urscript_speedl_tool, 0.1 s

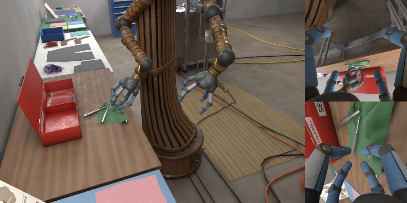R -233 670 1126, -64 70 -31, 72 41 -56, 41, tips 0 -31 179, 30 0 179, 0 30 179, -30 0 179. L 192 616 1057, -51 86 10, 45 37 -81, 160, tips 0 89 179, 90 0 179, 0 -90 179, -90 0 179. Base. Camera 1599, -2 51 86, 100 3 0

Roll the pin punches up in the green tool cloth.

speedl(in_tool([-0.004, -0.035, -0.022, -0.36, 0.48, -0.03]), a=5) # right
rq_move(189) # right
set_thumb([0.000, -0.050, 0.000]) # right
set_index([0.050, 0.000, 0.000]) # right
set_middle([0.000, 0.060, 0.000]) # right
set_ring([-0.062, 0.000, 0.000]) # right
speedl(in_tool([0.000, 0.000, 0.000, 0.00, 0.00, 0.00]), a=5) # left
rq_move(47) # left
set_thumb([0.000, 0.000, 0.000]) # left
set_index([0.000, 0.000, 0.000]) # left
set_middle([0.000, 0.000, 0.000]) # left
set_ring([0.000, 0.000, 0.000]) # left
set_base([0.000, 0.000, 0.00])
